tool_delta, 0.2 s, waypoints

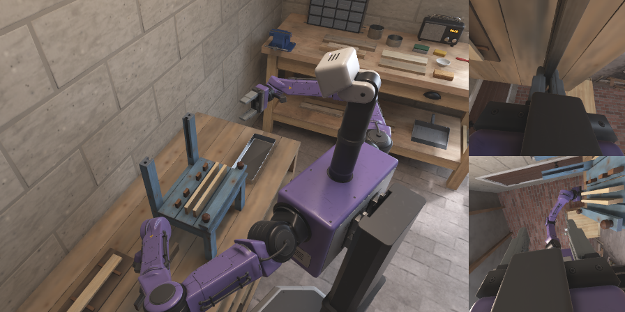R 37 786 1076, -64 0 -77, 0 100 0, 66. L -279 1073 511, -21 86 -46, 91 -1 -42, 11. Base. Camera 1196, 0 69 72, 100 0 0

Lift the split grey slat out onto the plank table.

R500500500 L521503559501501500489 B500500500
